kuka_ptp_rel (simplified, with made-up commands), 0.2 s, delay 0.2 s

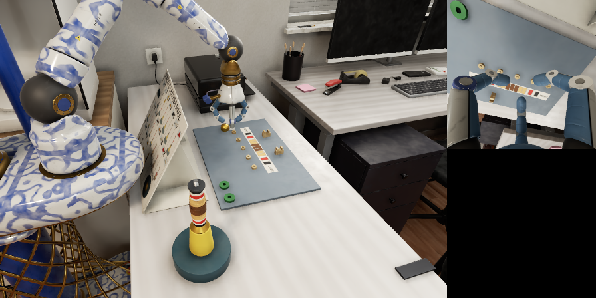R joints -42 43 -36 98 31 49 -87, 526 131 124, 0 -1 -100, 19 98 -1, 44, tips 0 -30 133, 26 15 133, -26 15 133. Torso joints 578. Base. Camera 284 -670 607, 21 79 -57, 96 -27 -1

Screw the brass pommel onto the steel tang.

PTP_REL {A1 -1.54, A2 4.79, A3 2.02, A4 -6.55, A5 -0.01, A6 1.17, A7 1.30}
GRIP(43.3)
SET_torso({t1 1.1})
